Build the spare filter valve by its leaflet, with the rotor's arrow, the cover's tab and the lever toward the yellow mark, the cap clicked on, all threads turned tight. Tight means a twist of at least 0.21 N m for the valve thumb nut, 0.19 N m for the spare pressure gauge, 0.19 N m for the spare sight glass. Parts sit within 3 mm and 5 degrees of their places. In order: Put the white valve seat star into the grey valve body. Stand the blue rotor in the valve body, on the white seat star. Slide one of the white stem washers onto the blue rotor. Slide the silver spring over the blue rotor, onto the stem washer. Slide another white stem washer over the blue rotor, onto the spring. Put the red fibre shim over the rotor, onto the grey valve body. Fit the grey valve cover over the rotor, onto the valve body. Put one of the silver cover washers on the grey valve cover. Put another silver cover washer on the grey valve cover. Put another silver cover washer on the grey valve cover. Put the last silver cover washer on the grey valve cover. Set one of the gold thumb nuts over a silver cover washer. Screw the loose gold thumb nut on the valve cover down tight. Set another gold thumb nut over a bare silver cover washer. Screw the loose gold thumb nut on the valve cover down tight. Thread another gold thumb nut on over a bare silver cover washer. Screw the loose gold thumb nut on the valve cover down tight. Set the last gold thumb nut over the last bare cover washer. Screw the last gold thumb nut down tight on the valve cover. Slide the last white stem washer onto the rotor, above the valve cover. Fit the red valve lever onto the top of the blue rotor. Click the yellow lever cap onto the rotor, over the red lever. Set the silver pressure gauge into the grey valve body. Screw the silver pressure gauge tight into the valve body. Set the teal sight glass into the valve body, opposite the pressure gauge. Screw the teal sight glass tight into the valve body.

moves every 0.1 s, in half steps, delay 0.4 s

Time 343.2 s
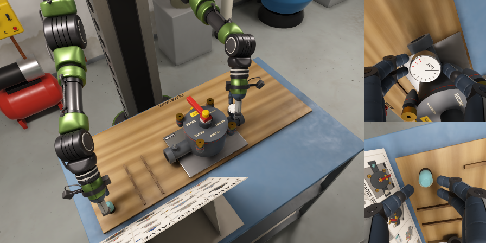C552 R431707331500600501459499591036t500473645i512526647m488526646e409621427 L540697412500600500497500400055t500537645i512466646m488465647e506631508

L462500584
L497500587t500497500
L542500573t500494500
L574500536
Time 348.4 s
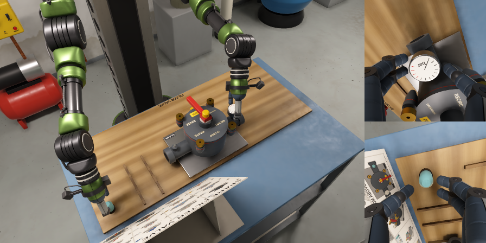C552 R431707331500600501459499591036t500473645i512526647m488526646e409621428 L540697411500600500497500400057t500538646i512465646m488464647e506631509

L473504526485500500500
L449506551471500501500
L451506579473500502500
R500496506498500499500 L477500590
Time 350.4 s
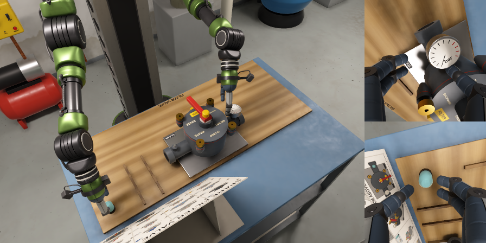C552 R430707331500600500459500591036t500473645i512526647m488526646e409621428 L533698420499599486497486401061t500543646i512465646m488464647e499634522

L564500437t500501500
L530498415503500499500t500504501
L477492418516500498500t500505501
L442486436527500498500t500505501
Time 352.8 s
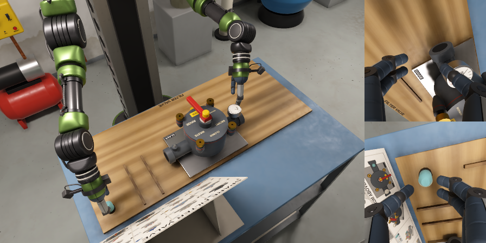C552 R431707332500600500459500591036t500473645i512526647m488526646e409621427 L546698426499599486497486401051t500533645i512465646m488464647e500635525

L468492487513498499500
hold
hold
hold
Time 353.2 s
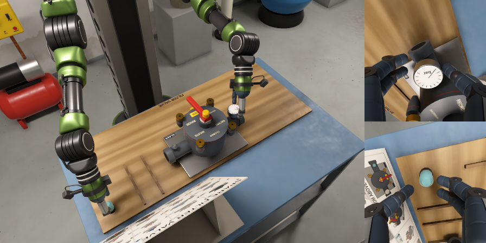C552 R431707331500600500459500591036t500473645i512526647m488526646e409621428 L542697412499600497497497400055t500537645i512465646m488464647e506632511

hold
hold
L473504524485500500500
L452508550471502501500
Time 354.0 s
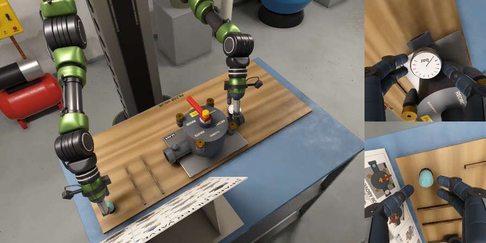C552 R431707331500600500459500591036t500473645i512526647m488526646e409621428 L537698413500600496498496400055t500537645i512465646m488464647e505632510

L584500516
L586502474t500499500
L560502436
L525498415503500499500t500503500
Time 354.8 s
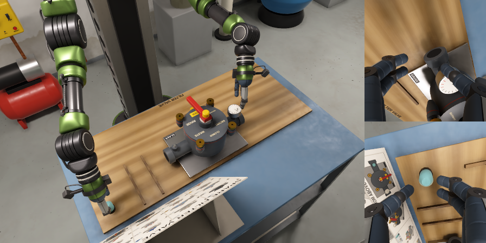C552 R431707331500600500459500591036t500473645i512526647m488526646e409621427 L548699422499599486497486401053t500534645i512465646m488464647e502634522

hold
hold
L503498503500500500500
L502498501
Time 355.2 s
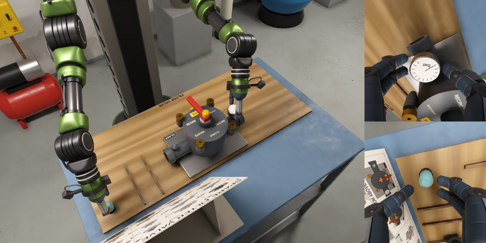C552 R431707331500600500459500591036t500473645i512526647m488526646e409621428 L540697412500600499497499400055t500536645i512465646m488464647e506631509

hold
L499498502500496500500m500501500
L499498502500472500500t500496500i500503500m500503500
L499500504500452500500t500497500
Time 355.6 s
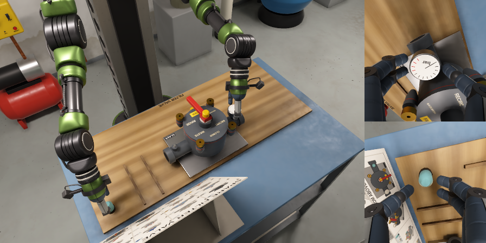C552 R431707332500600500459500591036t500473645i512526647m488526646e409621428 L540697412500600500497500400055t500537645i512465646m488464647e506631508

L499500502498456499500t500494499i500505499m500504499
L501500503t500499500i500501500m500501500
hold
hold
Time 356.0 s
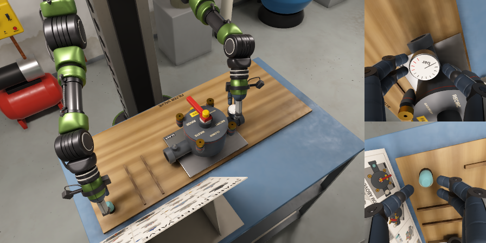C552 R431707331500600500459500591036t500473645i512526647m488526646e409621428 L540697411499600501507501400052t500535645i512466646m488466647e506631508

hold
L499500502t500495500i500505500m500505500
hold
Li500505500m500505500
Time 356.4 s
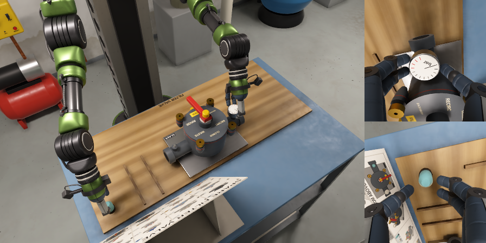C552 R431707331500600500459500591036t500473645i512526647m488526646e409621428 L540697411500600500522500402049t500533645i512467646m488467647e504632509

Lt500499500i500501500m500501500
Lt500492498i500506499m500506499
Lt500485495i500512497m500511497
Lt500480494i500516496m500515496
hold
L499498504500520500500m500515496
L499498504500558500500
L499498504500592500500
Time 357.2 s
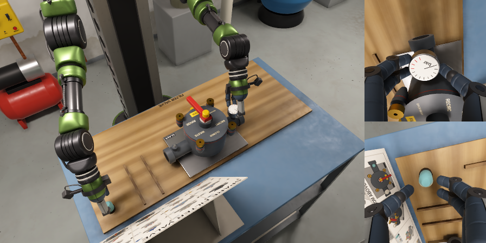C552 R431707331500600500459500591036t500473645i512526647m488526646e409621428 L540697411500600500522500402041t500529645i512471646m488471646e504632509

L499498504500612500500
L499498504499604502500
L502498501499568502500
L502498501499532502500
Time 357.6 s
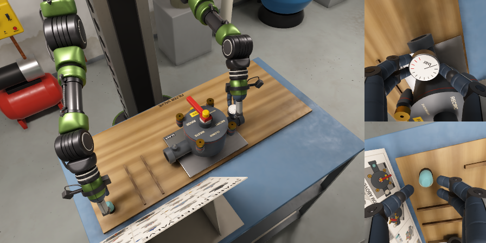C552 R431707331500600500459500591036t500473645i512526647m488526646e409621428 L540697411500600501501501400040t500529645i512471646m488471646e505631508

hold
Li500517496m500512497
hold
Lt500489497i500510498m500508498
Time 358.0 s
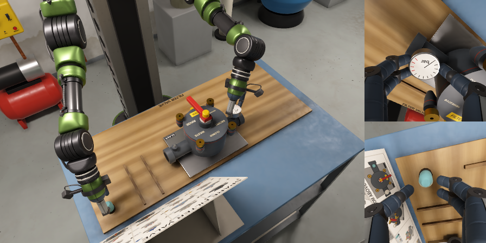C552 R431707332500600500459500591036t500473645i512526647m488526646e409621428 L539697412500600501450501413040t500529645i512470646m488473646e509629504

L504496501t500498500i500502500m500501500
Lt500501500i500499500m500499500
Lt500502500i500498500m500498500
L502490501t500503500i500496500m500497500
L502474501t500505500i500495500m500495500
L501458503t500505500i500496500m500494500
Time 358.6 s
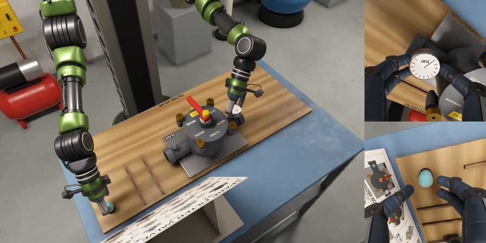C552 R431707332500600500459500591036t500473645i512526647m488526646e409621428 L539697412500600501448500414042t500530645i512469647m488471646e510629503

L500454504
L499462504m500498500
L499478502
L499490502
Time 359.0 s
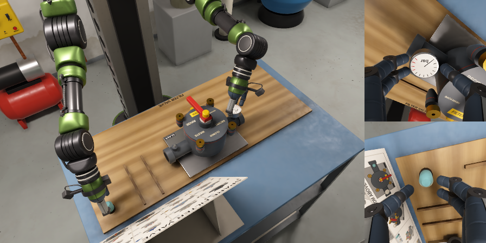C552 R431707331500600500459500591036t500473645i512526647m488526646e409621428 L540694411500600500448500415050t500534645i512465647m488467646e510629503

hold
Lt500501501
hold
R499504502
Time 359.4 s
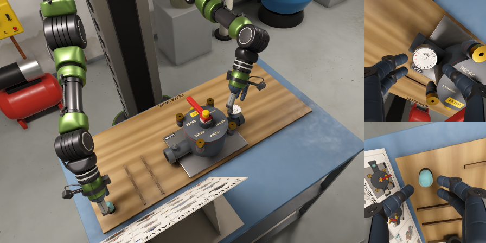C552 R431707332500600500459500591036t500473645i512526647m488526646e409621428 L540689411500600500448500415055t500536645i512464647m488464646e510629504

R500522504
R501536503
R501542503
R501536503t500504500i500495500m500495500
R500522504
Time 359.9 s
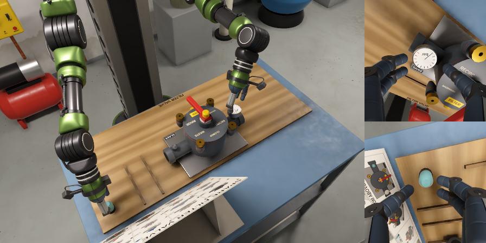C552 R431708331500600500459500591036t500473645i512526647m488526646e409621428 L540688411500600500448500415056t500537646i512464647m488464646e510629504

R499508504t500504500i500495500m500495500
R499500502t500504500i500495500m500495500
Rt500504500i500495500m500495500
Rt500504500i500495500m500495500
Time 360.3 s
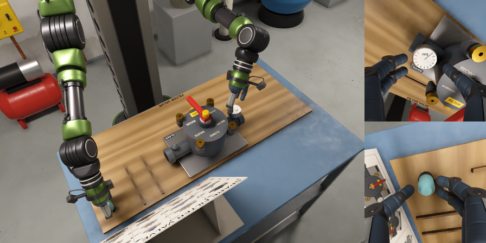C552 R431715331500600500459500591033t500475645i512525647m488524647e410618423 L540689411500600501448500415056t500537646i512464647m488464646e510629504

Rt500504500i500494500m500495500
Rt500502499i500498499m500499499
Rt500506498i500495498m500495498
Rt500511495i500491496m500492496
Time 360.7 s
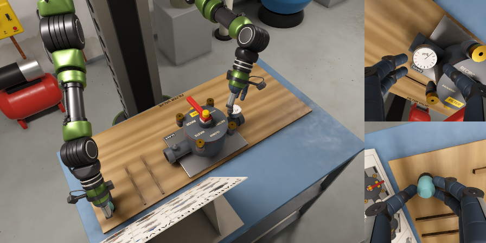C552 R431716331500600500459500591023t500479645i512519647m488519647e410617422 L540688411500600500448500415056t500537646i512464647m488464646e510629504

Rt500512495i500490496m500491497
Rt500512496m500491497
R499496504
R498496506
hold
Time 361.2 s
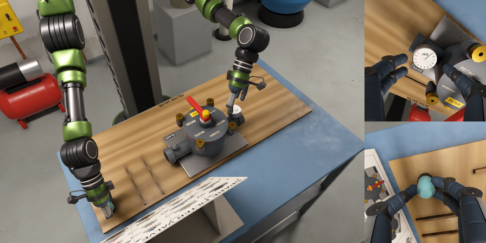C552 R431716331500600500459500591019t500481644i512518646m488517646e410617422 L540689411500600501448500415056t500537646i512464647m488464646e510629504

R500496504
hold
hold
R505482509500484500500
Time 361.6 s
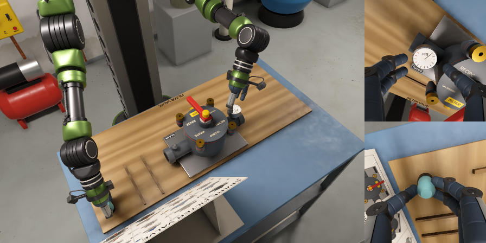C552 R431716332500600500459500591019t500481644i512517646m488517646e410618422 L540689411500600500448500415056t500537646i512464647m488464646e510629504

R514468514500468500500
R523464524500458500500
R530468532500456500500
R535474536500456500500
R538476535500456500500
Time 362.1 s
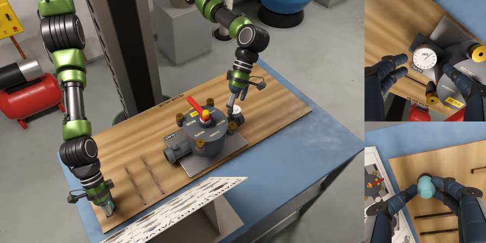C552 R431714332500600500454500589019t500481644i512518646m488517646e410618423 L540689411500600501448500415056t500537646i512464647m488464646e510629504

R538478535501456498500
R536478534501456498500
R536478534501456498500
R536478534500456500500
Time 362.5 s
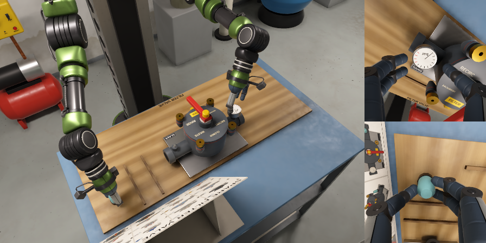C552 R437709337499600500432500573019t500481644i512518646m488517646e409622429 L540688412500600501448500415056t500537646i512464647m488464646e510629504

R535478536500458500500
R535478536500458500500
R536476534501456498500
R536476534503456499500
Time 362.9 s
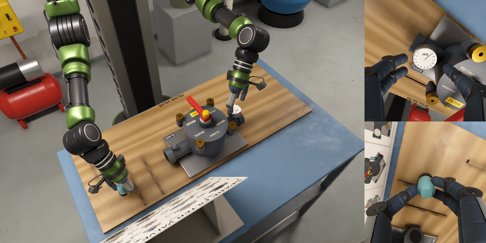C552 R444705343500600500414500551019t500481644i512517646m488517646e410624433 L540689411500600501448500415056t500537646i512464647m488464646e510629504

R534476533502456501500
R536478534500458500500
R536478534500456500500
R535478536501456498500
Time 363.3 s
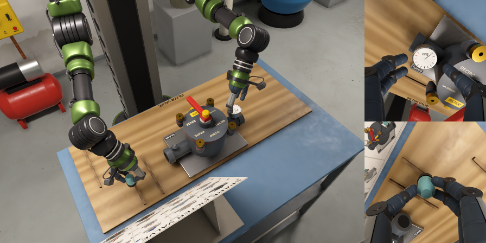C552 R450702349500600499403500526019t500481644i512517646m488517646e411625435 L540689411500600500448500415056t500537646i512464647m488464646e510629504

R536476534502456501500
R536476534502458501500
R536478534500458500500
R536478534501456498500
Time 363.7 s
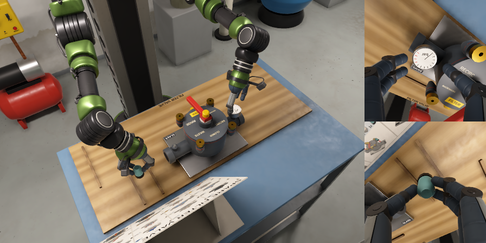C552 R457698355500600499400500498019t500481644i512517646m488517646e413625436 L540689411500600501448500415056t500537646i512464647m488464646e510629504

R536478534501456498500
R536478534502456501500
R533478535502458501500
R533478535500456500500
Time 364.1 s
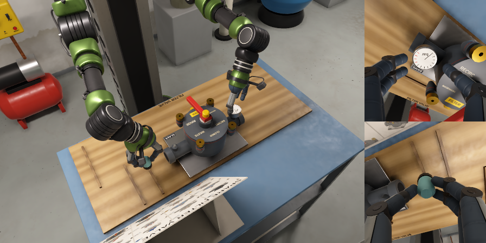C552 R464694361500600499404500471019t500481644i512517646m488517646e415625436 L540689411500600501448500415056t500537646i512464647m488464646e510629504

R534478533500456500500
R536480534500456500500
R536480534502458501500
R534480533502458501500
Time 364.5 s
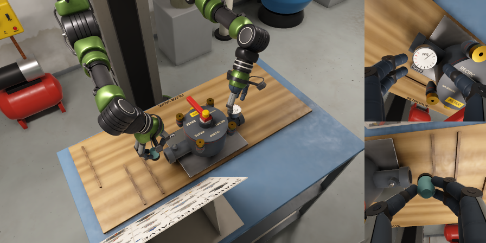C552 R470690367500600500416500446019t500481644i512517646m488517646e418624436 L540689411500600501448500415056t500537646i512464647m488464646e510629504

R534480533500456500500
R534480533500456500500
R534482533500456500500
R529488529502460501500
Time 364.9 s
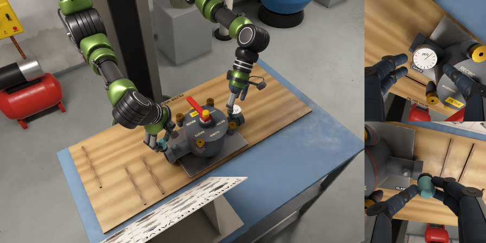C552 R477687373500600500434500425019t500481644i512517646m488517646e422623435 L540689411500600500448500415056t500537646i512464647m488464646e510629504

R518492520502472501500
hold
R500498504
hold
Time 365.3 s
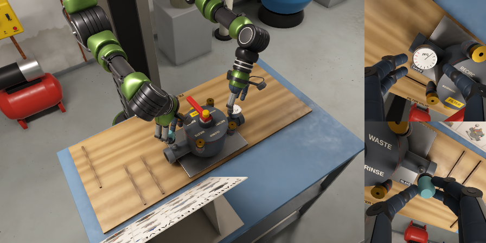C552 R483684378500600499457499410019t500481644i512517646m488517646e427621435 L540689411500600500448500415056t500537646i512464647m488464646e510629504

hold
hold
hold
R497500501
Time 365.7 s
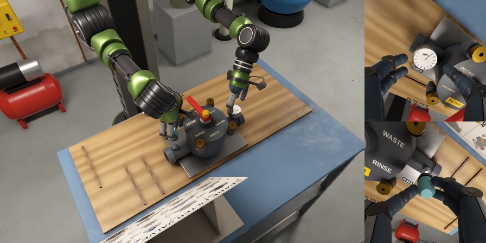C552 R485683380500600500465500406019t500481644i512517646m488517646e429620434 L540689411500600500448500415056t500537646i512464647m488464646e510629504

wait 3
R499522497
R500546496499500497500
R500554496
R499544497
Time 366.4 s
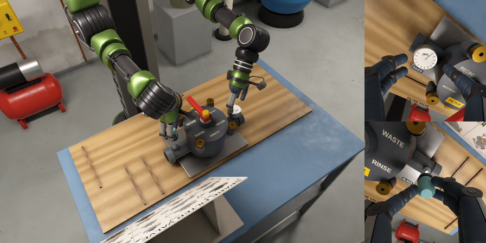C552 R485684380500600500465500406019t500481644i512517646m488517646e429620434 L540689411500600500448500415056t500537646i512464647m488464646e510629504

R500530500
R499522502
R499514502
hold
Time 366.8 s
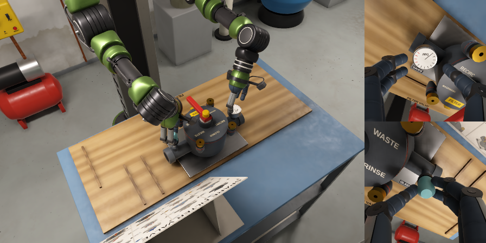C552 R485690379500600500465500406019t500481644i512517646m488517646e430619433 L540689412500600500448500415056t500537646i512464647m488464646e510629504

hold
hold
R497506503t500510497i500489496
hold
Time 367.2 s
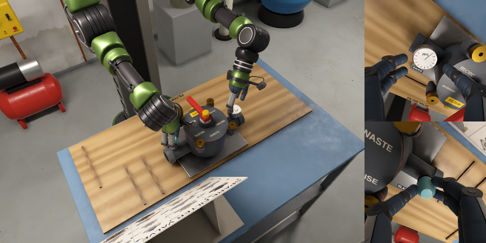C552 R485694378501600500465500406019t500481644i512518646m488517646e431618432 L540688412500600500448500415056t500537646i512464647m488464646e510629504

R496498505
R496492505
hold
hold
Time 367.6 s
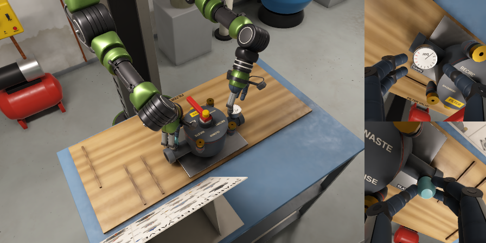C552 R485694378501600500465500406019t500482644i512518646m488517646e431618431 L540689412500600500448500415056t500537646i512464647m488464646e510629504

hold
hold
hold
R499500502
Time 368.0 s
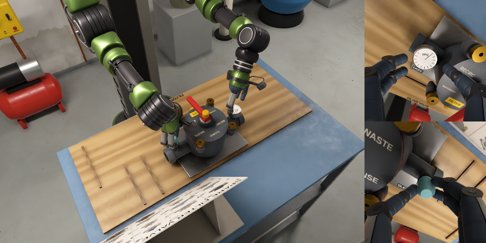C552 R485694379501600500465500406019t500481645i512517646m488517646e430619432 L540689411500600500448500415056t500537646i512464647m488464646e510629504

R499502502
R499506502
R499506504
R499504504
hold
R499500502
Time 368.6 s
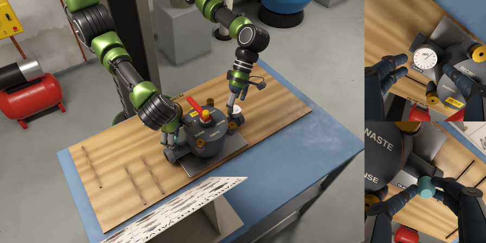C552 R485694379501600500465500406019t500481645i512517646m488517646e430619432 L540689412500600500448500415056t500537646i512464647m488464646e510629504

hold
hold
R500498500499544502500
R500498500499590502500
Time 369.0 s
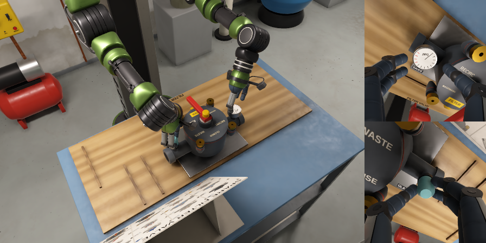C552 R485695379501600500465500406019t500481645i512517646m488517646e430619432 L540689412500600500448500415056t500537646i512464647m488464646e510629504

R498498499500620500500
R498498499501620498500
R498498499501584498500
Rt500509497i500493498m500494498
Rt500503499i500498499m500498499
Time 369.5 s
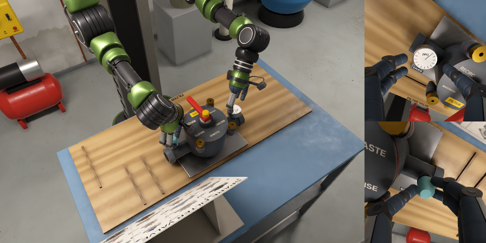C552 R485695379499600499444499417019t500480645i512517646m488516646e428621435 L540689412500600500448500415056t500537646i512464647m488464646e510629504

R498496499t500499500i500501500m500501500
Rt500498500i500502500m500502500
Rt500497500i500503500m500503500
R499498502t500496500i500504500m500504500
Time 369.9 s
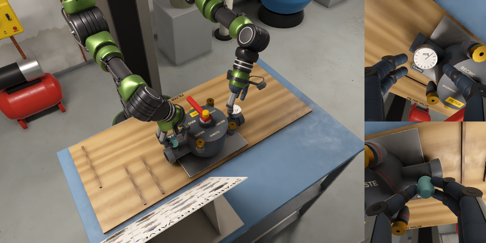C552 R485695379500600501409500459019t500480645i512517646m488516646e422626443 L540688412500600500448500415056t500537646i512464647m488464646e510629504

Rt500496500i500506500m500506500
hold
Rt500499500
hold
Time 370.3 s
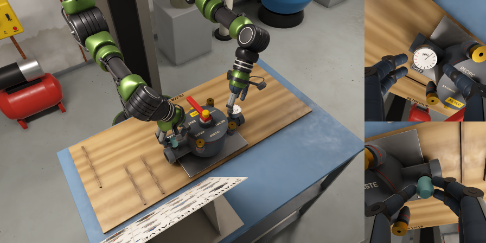C552 R485695379500600500408500460024t500477645i512519646m488519646e422627443 L540689411500600500448500415056t500537646i512464647m488464646e510629504

R495498491
R485496473
R473494459
R461496458
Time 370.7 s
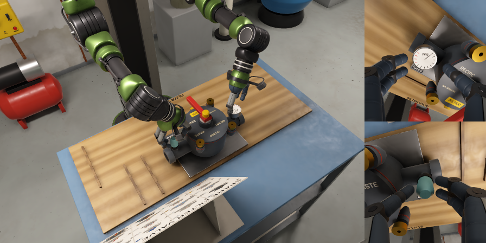C552 R485695379500600500408500460034t500474645i512524646m488524646e422627443 L540689411500600500448500415056t500537646i512464647m488464646e510629504

R449500477
R440500504t500507499
R449500536t500508499
R475502561t500507499
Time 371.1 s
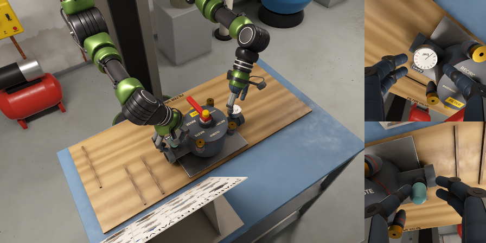C552 R483694374500600500408500460038t500469646i512524646m488525646e422625440 L540689412500600500448500415056t500537646i512464647m488464646e510629504

R509500564
R537500553t500498501
R552500527
R557502497t500495501
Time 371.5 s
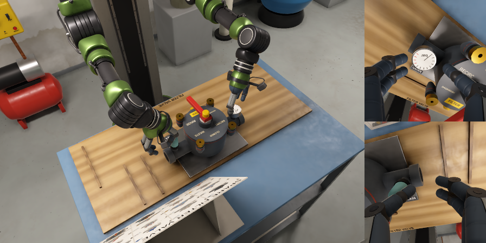C552 R474694374500600500408500461030t500477645i512525646m488525646e418627442 L540689411500600501448500415056t500537646i512464647m488464646e510629504

R542502470500502500500
R515498452t500497500
R483498450
R461496457t500499500
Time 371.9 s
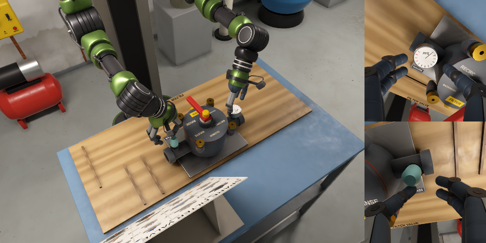C552 R480695382500600500408500460030t500477645i512525646m488525646e417629448 L540688412500600500448500415056t500537646i512464647m488464646e510629504

R448498479
R439498506t500505499
R452502535t500506499
R476502559t500506499
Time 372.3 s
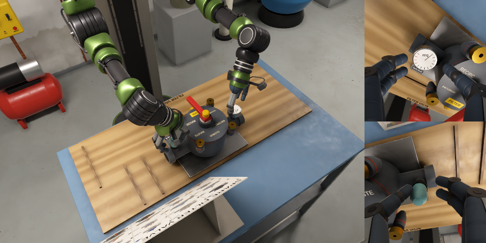C552 R483695373500600500408500461037t500470646i512525646m488525646e422625441 L540689411500600501448500415056t500537646i512464647m488464646e510629504

R508502566
R535502557
R552502532t500495502
R561502499t500493502
